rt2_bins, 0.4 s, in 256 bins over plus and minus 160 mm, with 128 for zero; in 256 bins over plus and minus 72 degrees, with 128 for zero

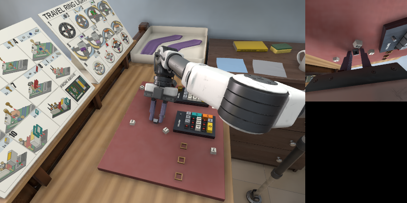R 744 47 907, 5 58 -82, -100 8 0, 26. Camera 606 467 1387, 25 -70 -67, -96 -29 -6

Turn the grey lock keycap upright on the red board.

0 128 129 143 117 129 128 196
